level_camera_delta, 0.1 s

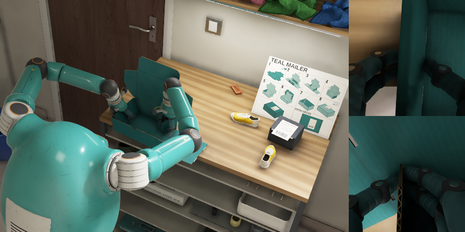R 36 1362 1531, -9 100 -4, -54 -2 84, 0, tips 0 -16 144, 12 2 145, -12 -1 144. L -151 1349 1595, 22 91 36, 86 -1 -50, 25, tips 0 28 146, 12 -14 147, -12 -16 147. Base. Camera 2261, 4 64 77, 100 -6 0

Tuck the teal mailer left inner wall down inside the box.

R502514499499500501500t500503500i500499499m500497500 L501502501500500500475t500468486i500522488m500524489 B500500500
